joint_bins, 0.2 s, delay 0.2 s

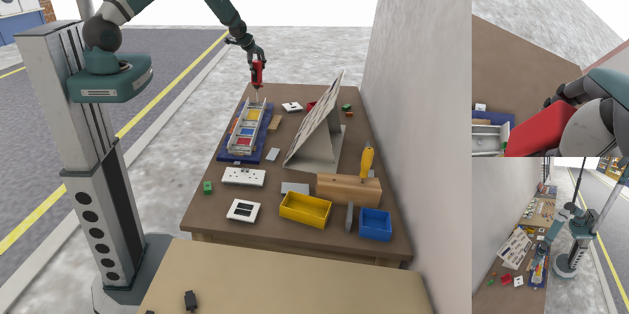R joints -44 51 88 2 -3, 528 478 226, 4 0 -100, 69 73 3, 35, tips 6 20 123, 25 67 125, 8 72 126. Torso joints 865. Base. Camera 551 -992 688, -8 84 -54, 100 7 -3

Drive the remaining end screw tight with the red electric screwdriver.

127 130 124 129 128 53 128 128 128 128 128 128 128 128 128 128 128 128 128
